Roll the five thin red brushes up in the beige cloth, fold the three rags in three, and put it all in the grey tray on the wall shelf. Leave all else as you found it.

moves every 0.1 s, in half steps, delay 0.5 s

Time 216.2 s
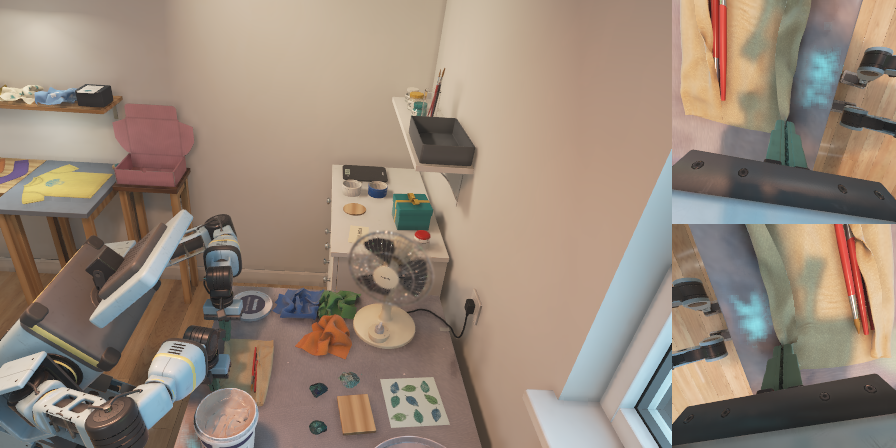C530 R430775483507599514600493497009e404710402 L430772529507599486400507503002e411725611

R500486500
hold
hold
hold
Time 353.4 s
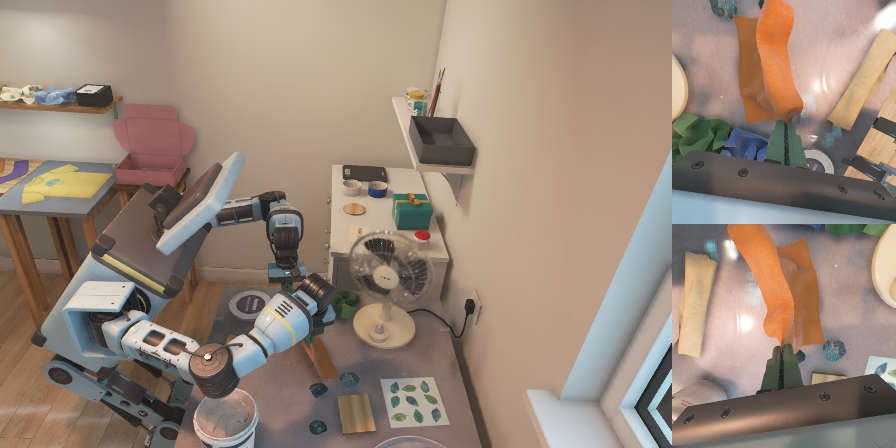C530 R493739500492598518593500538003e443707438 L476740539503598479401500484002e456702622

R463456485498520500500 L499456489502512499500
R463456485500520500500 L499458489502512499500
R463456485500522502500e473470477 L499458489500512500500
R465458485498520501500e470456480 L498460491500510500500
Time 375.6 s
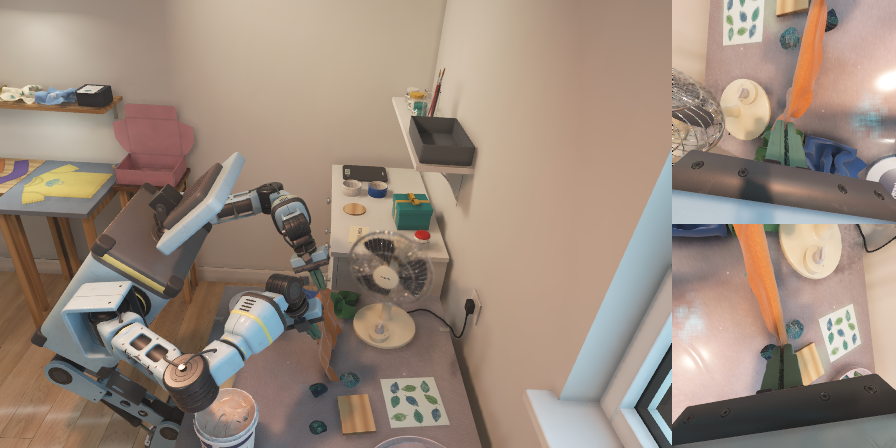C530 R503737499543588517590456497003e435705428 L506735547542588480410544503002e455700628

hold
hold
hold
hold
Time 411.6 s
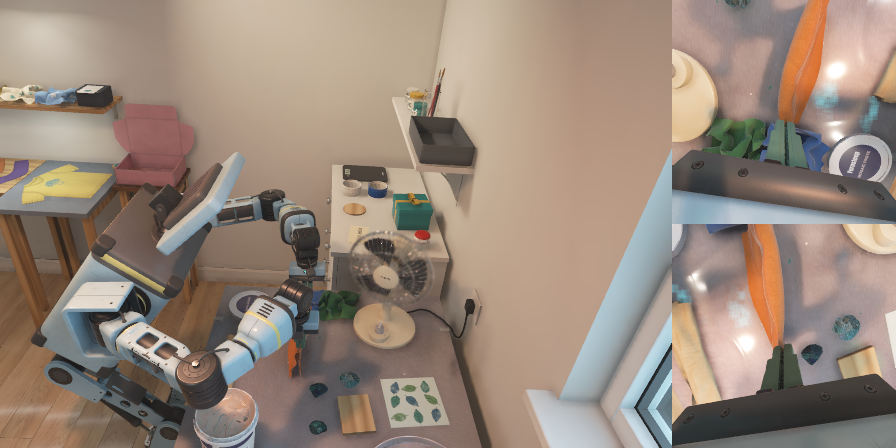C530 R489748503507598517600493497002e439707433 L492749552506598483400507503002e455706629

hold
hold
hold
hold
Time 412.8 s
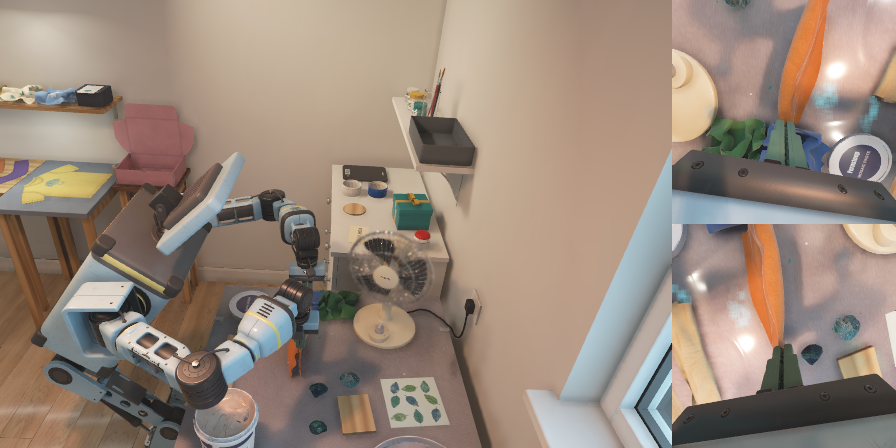C530 R489748503507598517600493497002e439707433 L492749552506598483400507503002e455706629

R460522503500498484500 L458522502499502485500
R463526501501498496500 L463526501
R473530502500500508500 L473530500501500506500
R483530502501500515500 L484530500501500515500
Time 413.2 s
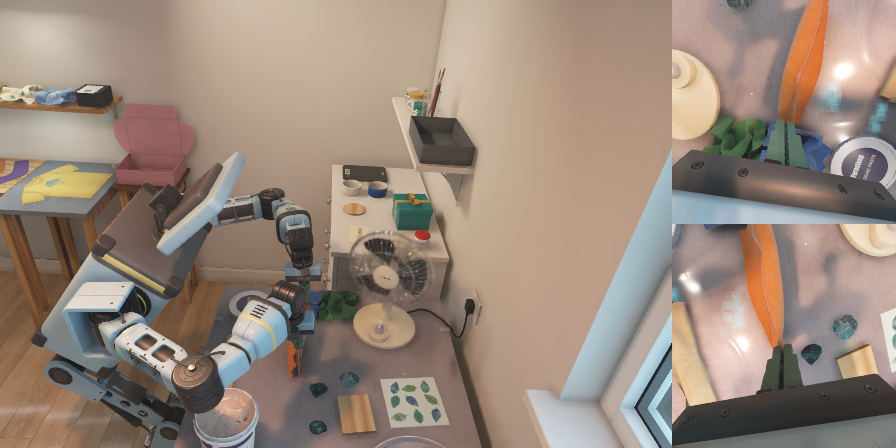C530 R486750503518597516598482496002e435708427 L489751552517597482402518503002e454706634

R491518502500500510500 L492520500
hold
L498498500500500500500
hold
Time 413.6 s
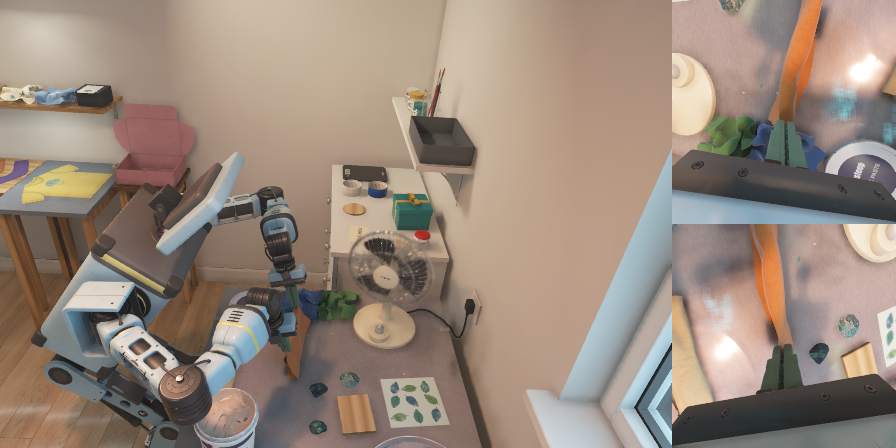C530 R478755503527595517596474497002e432711424 L480755552526595482404527504002e453709637

hold
hold
hold
R498502500500500498500 L500504500500500498500
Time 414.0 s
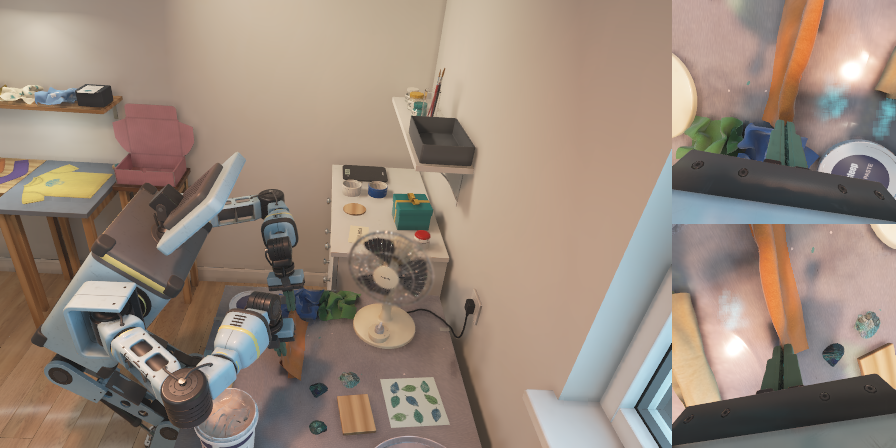C530 R476758503521596516598479497002e433712424 L479759552520596482402521503002e453710637

R488516499497502489500 L489516501503498488500
R475528500493502480500 L479528501505498479500e500498498
R473528502493500478500e493504494 L479528501506498477500e500498498
R481522502498500481500 L485524501503500480500e500504498
R485520501500500484500 L487522501500500484500
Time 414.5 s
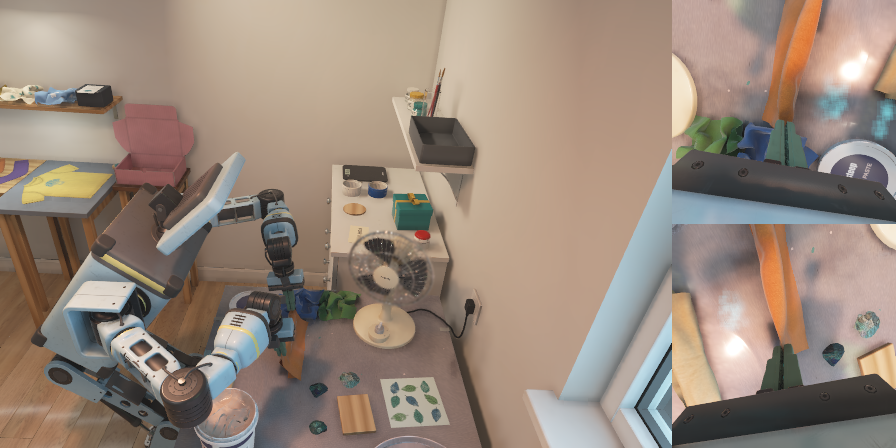C530 R476758503522596516598479497002e433712424 L479759552520596482402521503002e453710637

R485526501500500484500 L487524501498500483500
R485530501497500479500 L487530501501500480500
R485534501496502476500 L485536501502498476500
R487534501495502480500 L490532500503498480500
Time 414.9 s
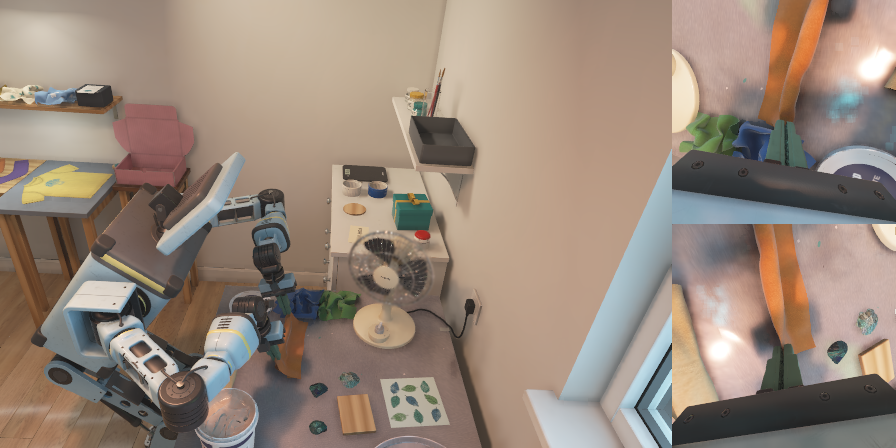C530 R471763503536593513593464497002e431713422 L475764552535593486407536503002e453710637

R491526502495502486500 L494526501503498486500
R498514501 L498514500
L498506500
hold
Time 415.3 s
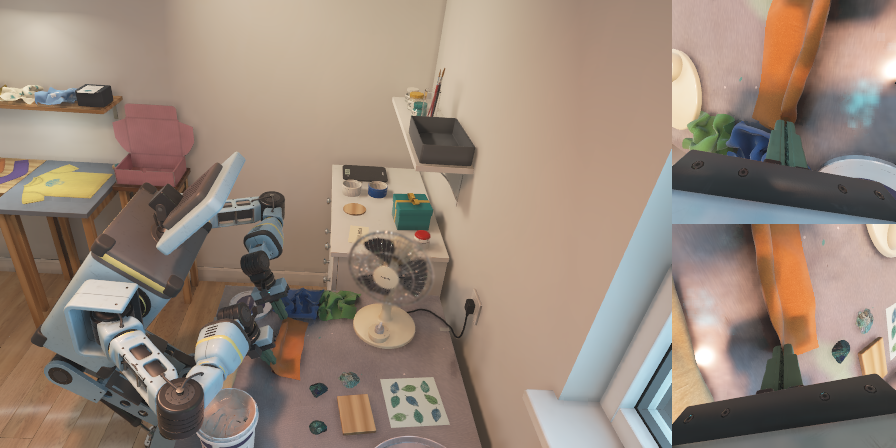C530 R468770503549586511587451497002e430718421 L472771553548586486413549503002e453714636

hold
hold
hold
R500500498500500508514 L500498500500500508514
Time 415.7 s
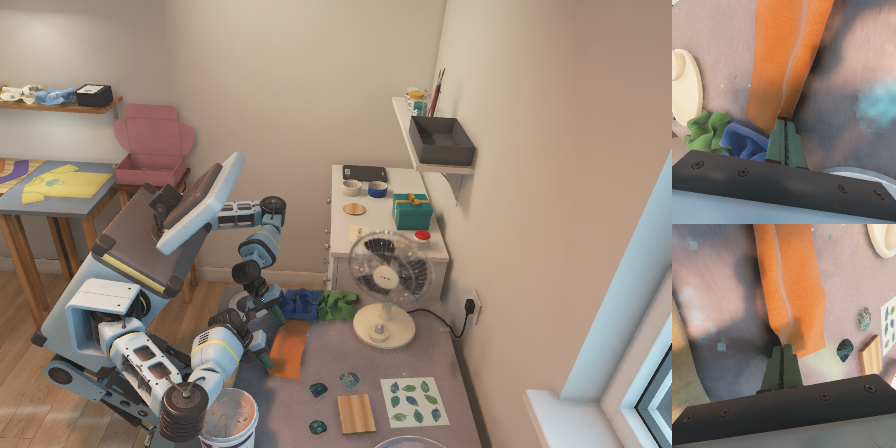C530 R467773504554583508584446497002e431721422 L471774552554583488416554503002e454717634

R500498498500500516500 L500496500500500516500
R500494500502500525500 L500492500502500525500
R498492500502500533500e507474506 L500492500502500533500e499482504
R500490500501500537500 L500490500501500537500
R502492500502500535500 L502490500502500535500
R502494500501500523500 L502494500501500523500
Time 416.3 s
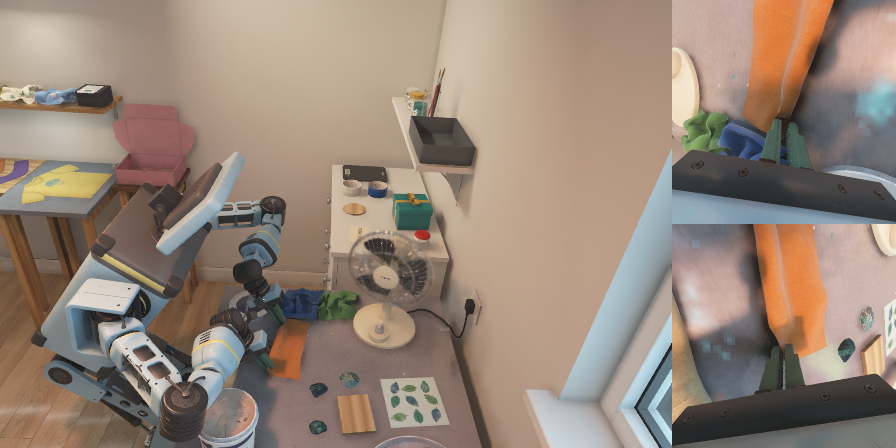C530 R467773503550586508587451497016e431720422 L471774552549587488413549503016e454716635

L500498498
hold
hold
R504500501499502512526 L504500501503500513526
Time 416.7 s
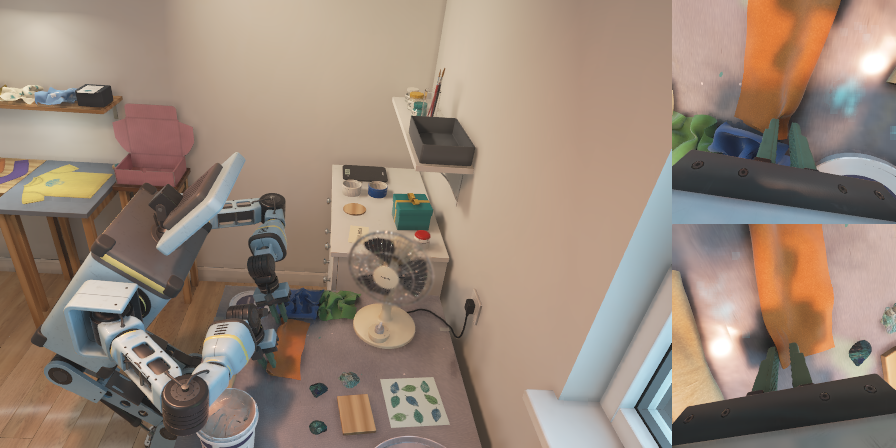C530 R467771503526596509597474497016e432716424 L471772553525596489403526503016e454714635

R506498499498502524500 L508498500504498524500
R504496499497500520500 L506498499503498519500
R502498500
L498498500
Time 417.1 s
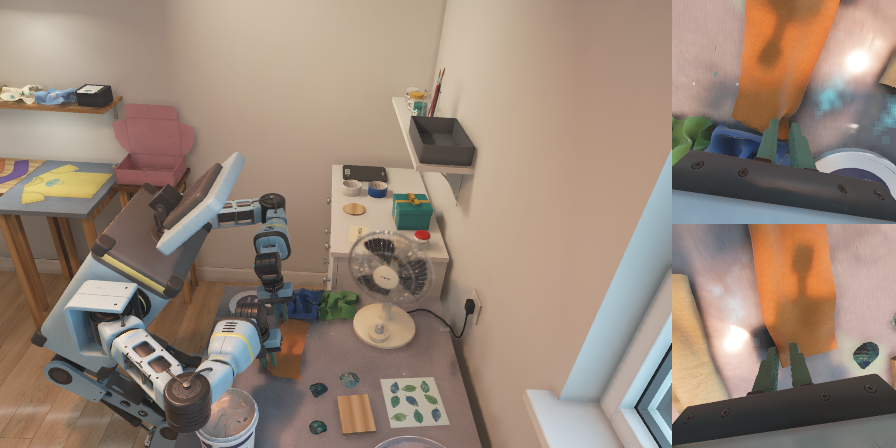C530 R467771503523597509597478497016e433716424 L471772552522597489403522503016e454714635

hold
hold
hold
R494506501500504500500 L500506500500504500500
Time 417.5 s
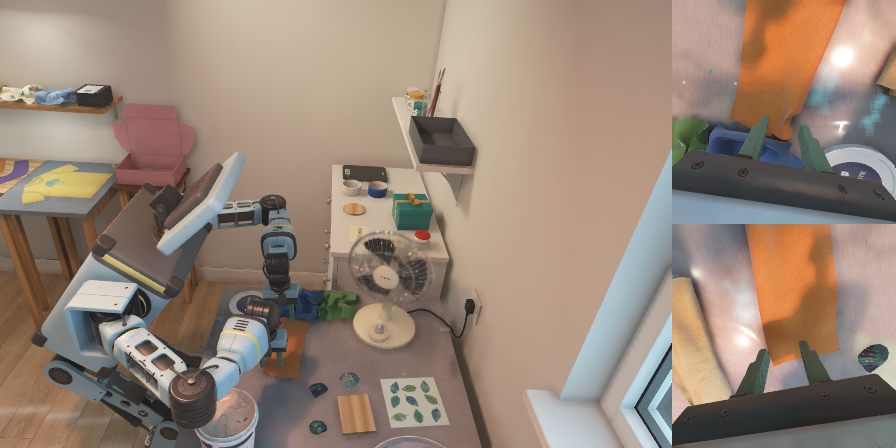C530 R468770503510599508599490497042e435715427 L473771552510599491401510503042e455714633

R490512500500506500500 L500512500502508500500
R488514499498506500500 L500514502502510499500
R487514501498506500500 L498514500502510499500
R491518502498504501500 L498518500
R498518500 L500518500
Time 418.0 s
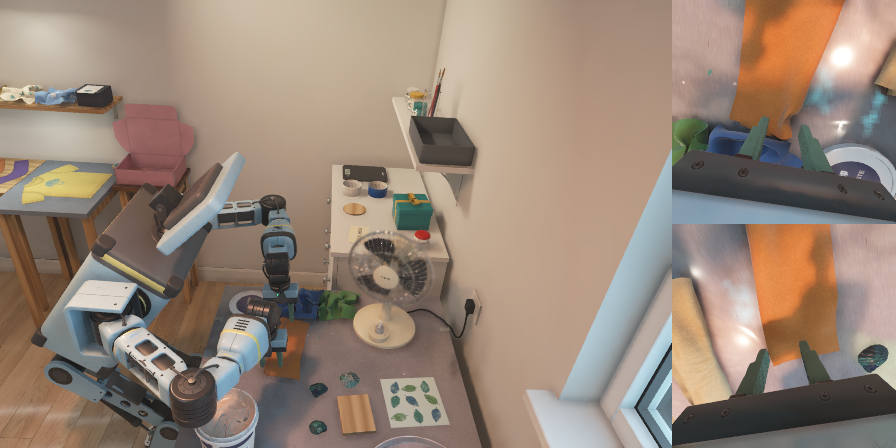C530 R468771503511599508599490496042e435715427 L472771552510599491401510503042e455714633

R500512500 L502512500
R500504500
L500504500
hold
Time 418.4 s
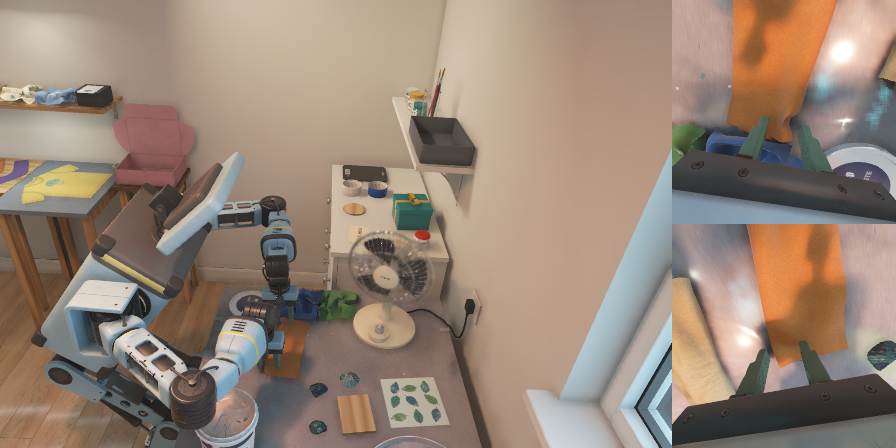C530 R466774504511599506599489492042e435717427 L472774552510599492401510510042e455716632

R500502500500500500497 L500504500500500500497
hold
R500502500500500498497 L502504500500500500497
hold
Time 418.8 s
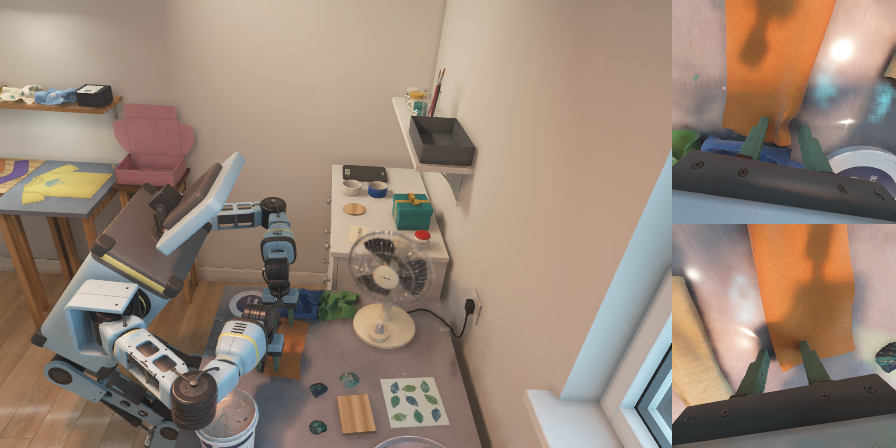C530 R466775504511599506599490492042e435718427 L472776552509599492401510510042e455716632

R502502500500500500497 L502504500500500500497
hold
R502502500500500500497 L500502500499500498497
hold
R500502500500500500497 L500502500500500500497
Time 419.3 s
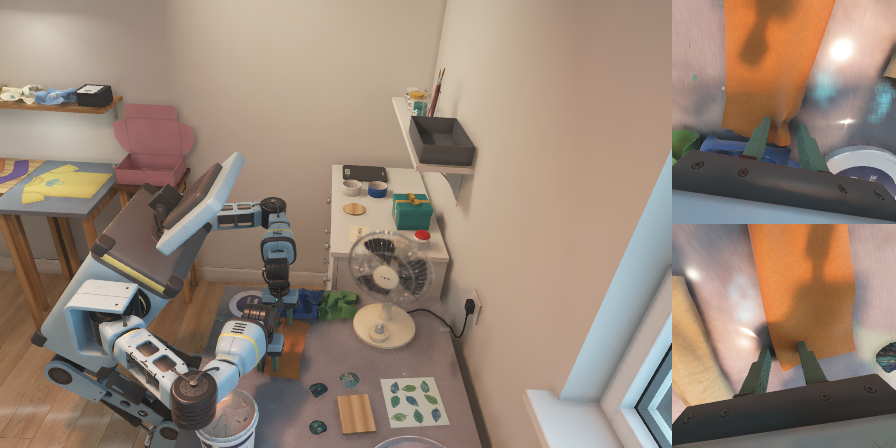C530 R465775504511599506599489492037e435718427 L472776552509599492401510511036e455717632

hold
R502502500500500500497 L502502500500500500497
hold
R502500500502500500497 L502502500500498500497
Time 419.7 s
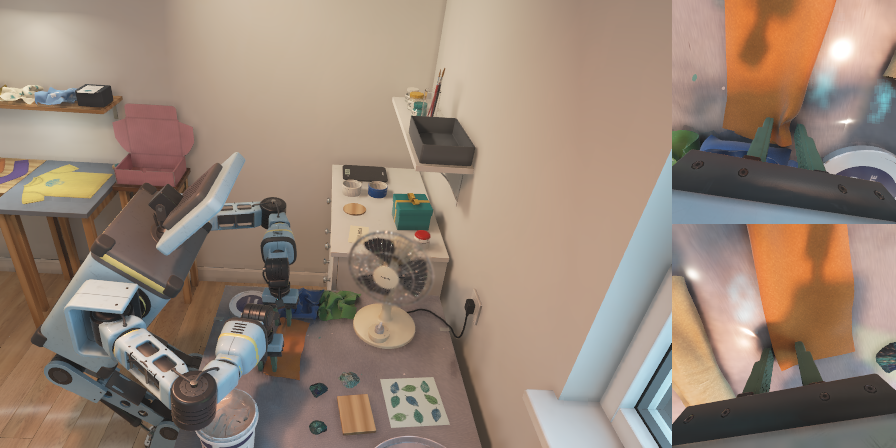C530 R465776504511599506599490492031e435718427 L472776552510599492401511511030e455717632

hold
R500500500500500500497 L500502500500500500497
hold
R500500500500500500497 L500502500500500500497
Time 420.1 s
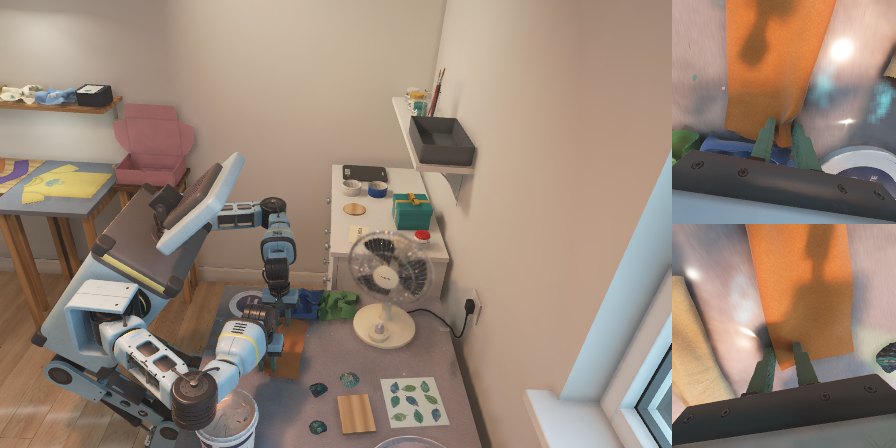C530 R465776504511599505599490492025e435718427 L472776552509599492401510511024e455717632

hold
R500500500500500500497 L500502500500500500497
hold
R500502500500500500497 L500502500500500500497
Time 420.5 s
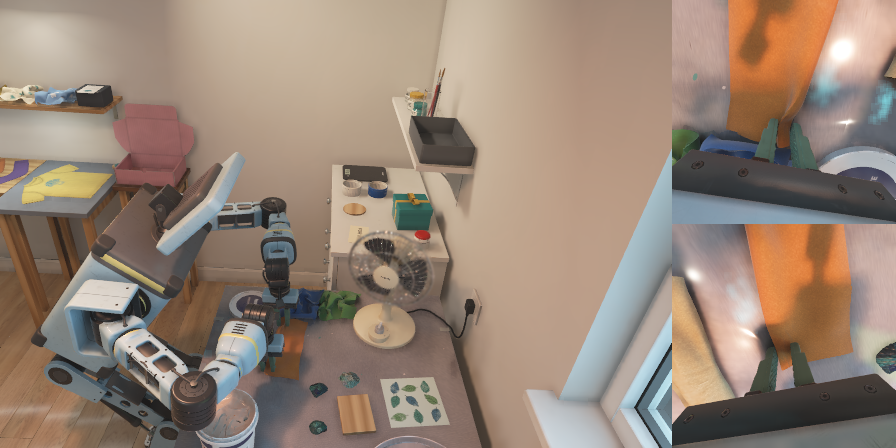C530 R466776504510599506599490492020e435718427 L472776552509599492401510510019e455717632

hold
R500500500500500500497 L500502500500500500497
R500500500
R500502500500500500497 L500502500500500500497
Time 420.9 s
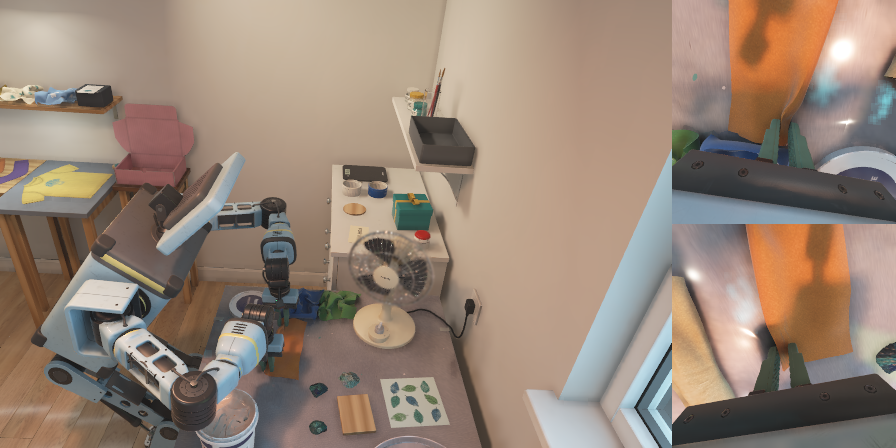C530 R466776504511599506599490492014e435718427 L472776552509599492401510510013e455717632

hold
hold
hold
hold
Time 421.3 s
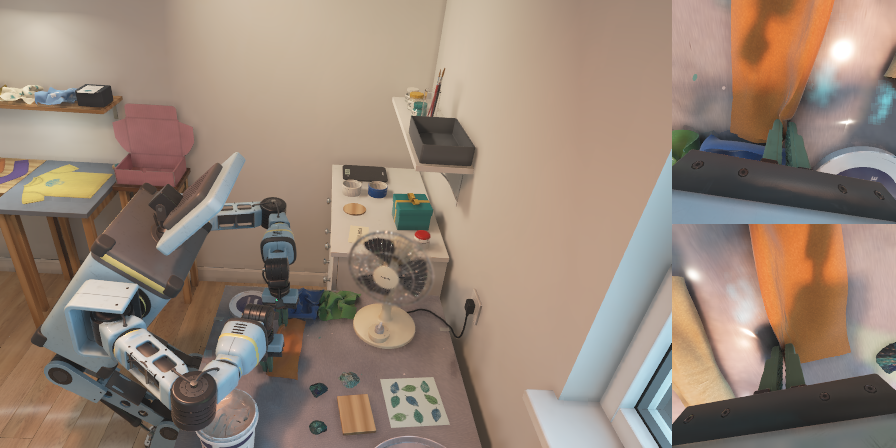C530 R465775504511599506599490492006e435718427 L472776552510599492401510510006e455717632

R500500500500500500508 L502502500500500500508
hold
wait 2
R500496500500500500535
R500492500
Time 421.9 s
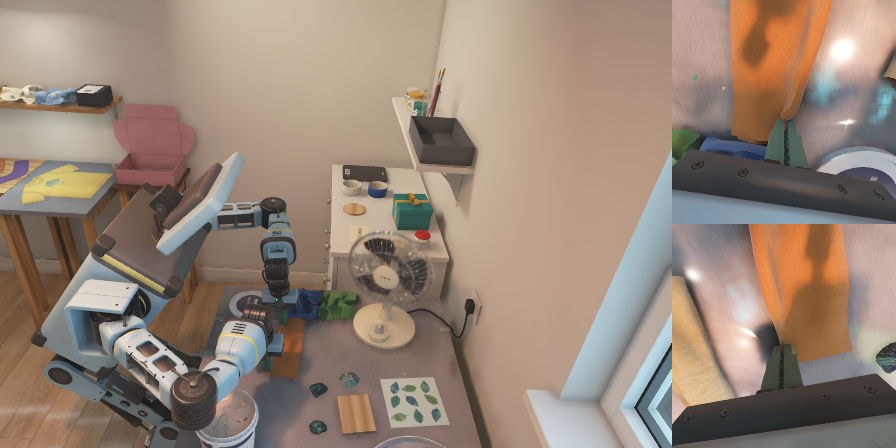C530 R465776504511599506599490492003e435718427 L472776552510599492401511510003e455717632

R502488500500500502500
R504488501501500506500
R506488501501500506500
R506490501501500506500
hold
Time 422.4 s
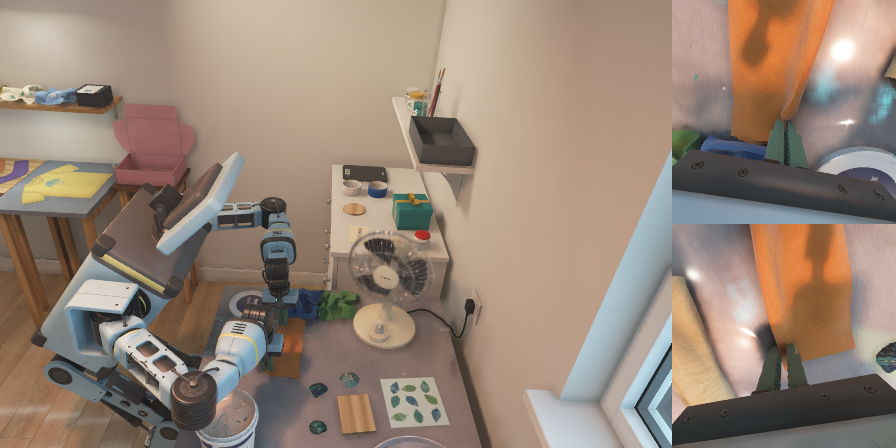C530 R465775504511599506599490492024e435717427 L472776552510599492401511510003e455717632

hold
R500500500
hold
hold
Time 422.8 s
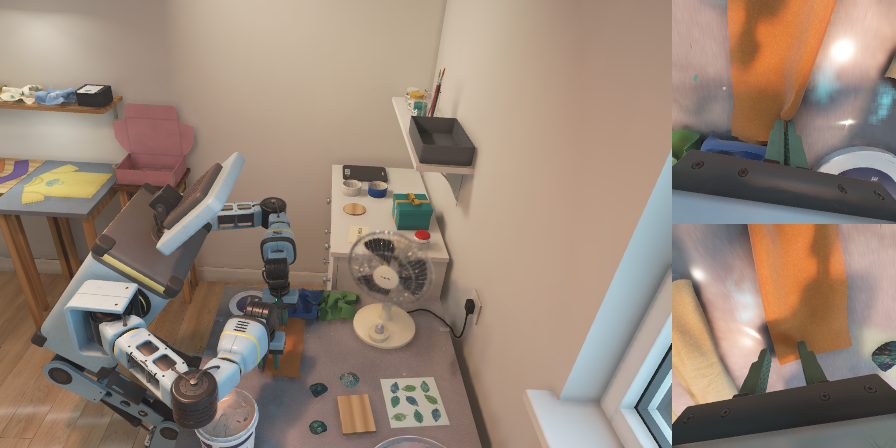C530 R466772504507600506599493492038e436716428 L472776552510599492401511510003e455717632

R504504499499500504500e504494507
R510508500496498507500
R512510501496498507500
R510512500496498507500
R506512499
R502514500
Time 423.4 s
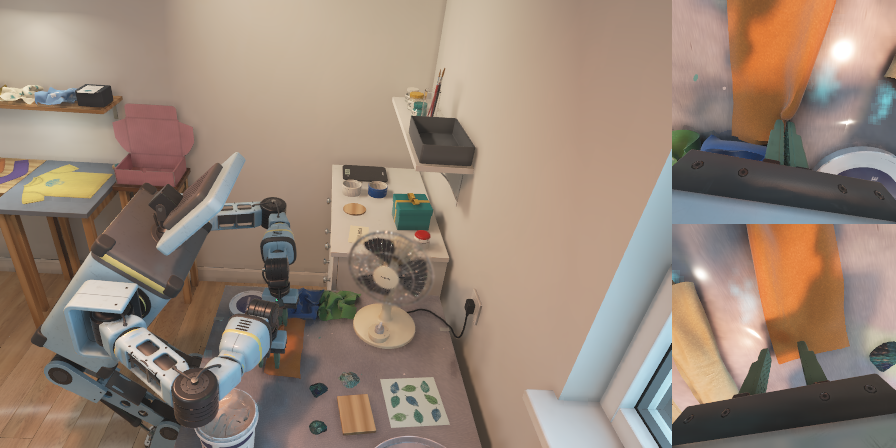C530 R466772504506600506600495492038e436716428 L472776552510599492401511510003e455716632

hold
hold
R500502500
hold
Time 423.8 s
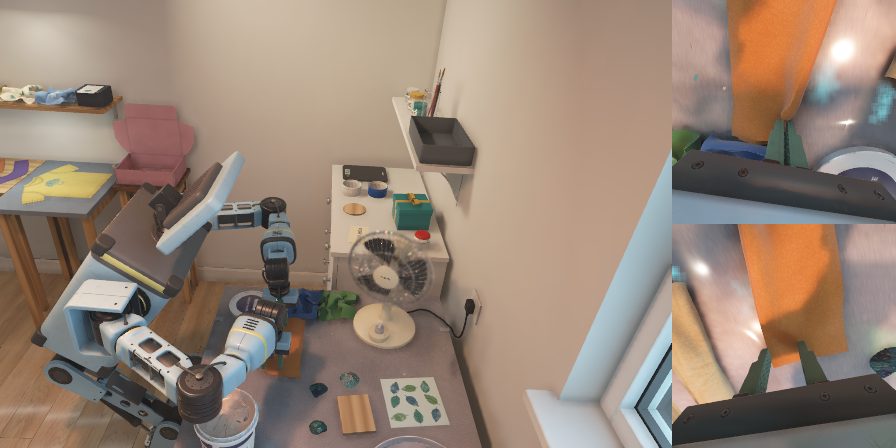C530 R469774504500600503600500493038e438716431 L472776552510599492401511510003e455716632

R500502500500500500497
R500502500500500500508
R500502500500500500497
hold
hold
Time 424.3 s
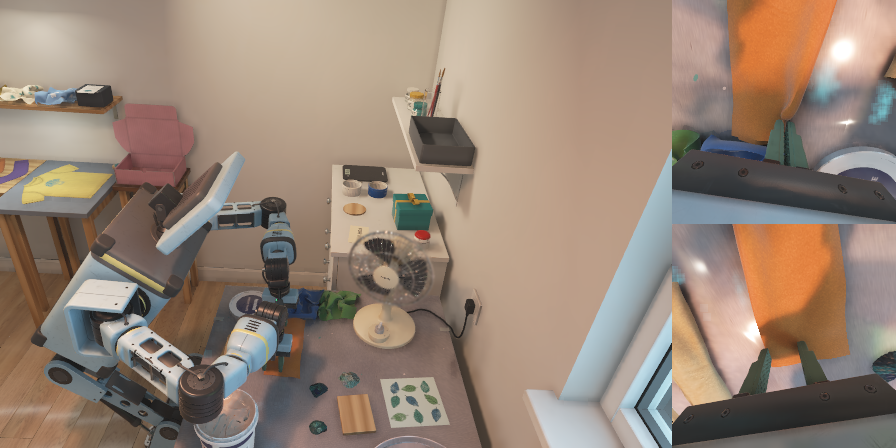C530 R469775504500600503600500493038e438717431 L472776552510599492401511510003e455716632

R502502500500500502497
hold
R500502500500500500497
hold
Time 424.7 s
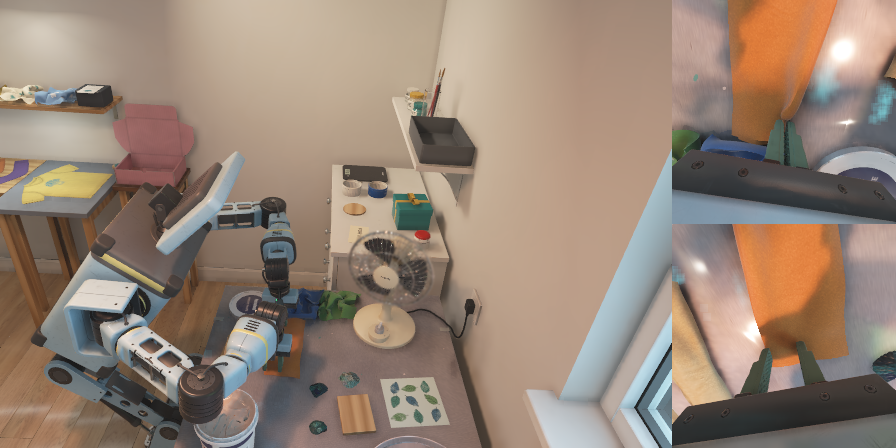C530 R469775504501600503600499493033e438717431 L472776552510599492401511510003e455716632

R500502500500500500497
hold
R500502500500500500497
hold
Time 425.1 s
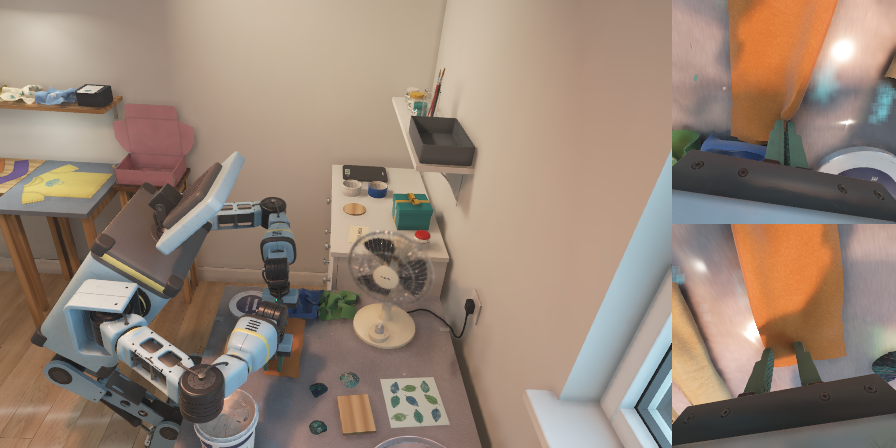C530 R469775504500600503600500493027e438717431 L472776552510599492401511510003e455716632

R500502500501500502497
hold
R500502500500500500497
hold
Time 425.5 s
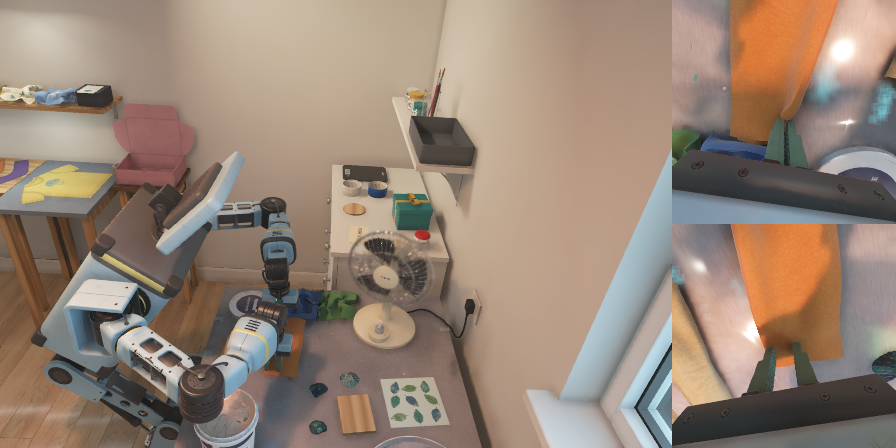C530 R469775504501600503600499493021e438717431 L472776552510599492401511510003e455716632

R500502500500500500497
hold
R500502500500500500497
hold
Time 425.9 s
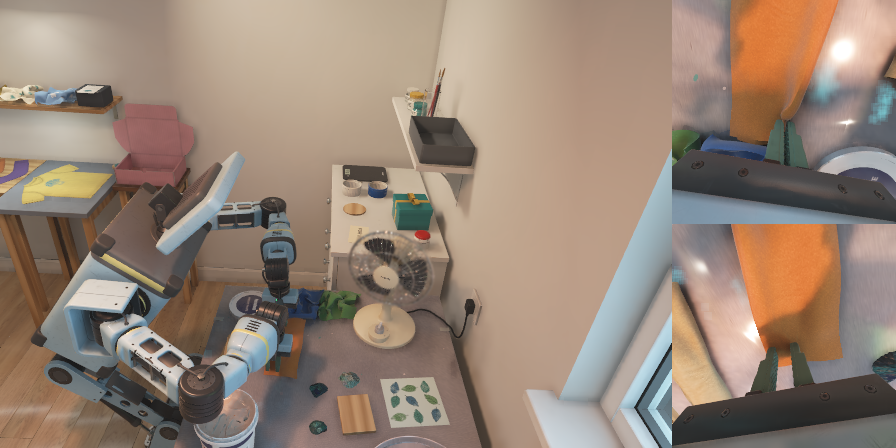C530 R469775504500600503600500493016e438717431 L472776552510599492401511510003e455716632

R500502500500500500497
hold
R500502500500500500497
hold
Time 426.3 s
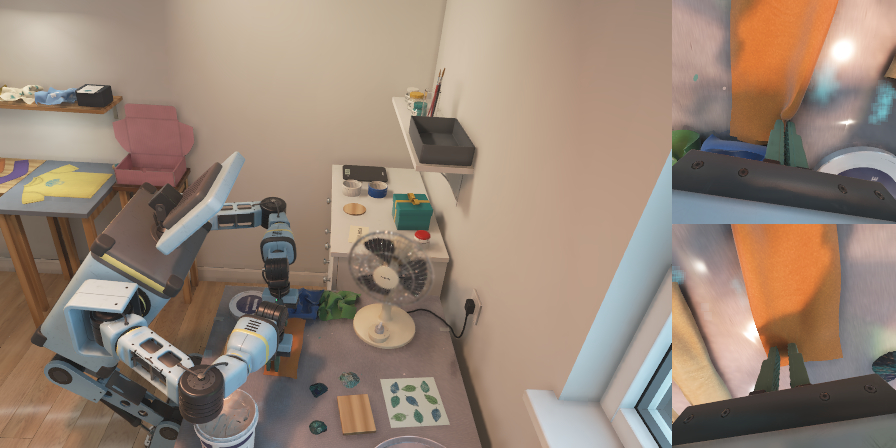C530 R469775504500600503600500493010e438717431 L472776552510599492401511510003e455716632

hold
hold
hold
R500494500
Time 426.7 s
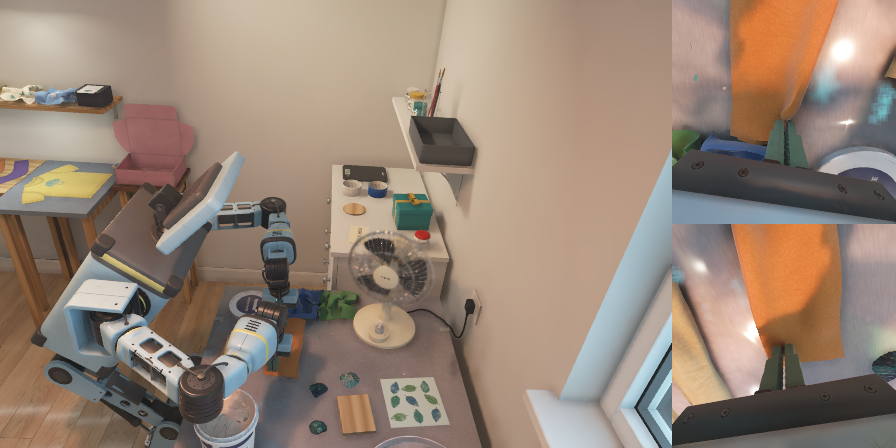C530 R469775504501600503600500493000e438717431 L472776552510599492401511510003e455716632

R500488498
R500490498
R500496500
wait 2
R500500498500500500540
R499498496500500500540
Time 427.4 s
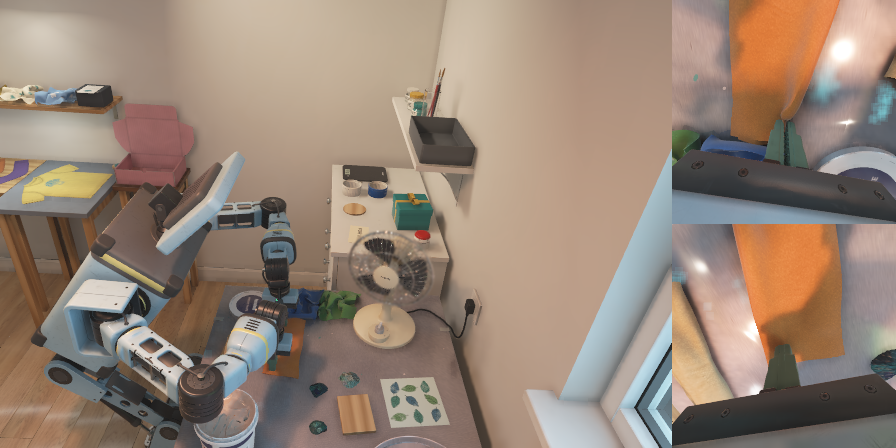C530 R469774504501600503600500493000e438716431 L472776552510599492401511510003e455716632

R499498498500500500536
hold
hold
hold
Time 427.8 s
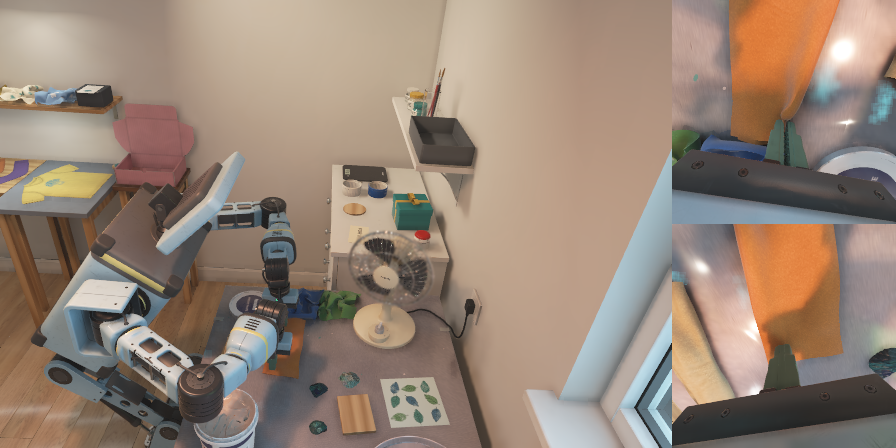C530 R469774504501600503600500493005e438716431 L472776552510599492401511510003e455716632

hold
hold
R500506498
R500512498
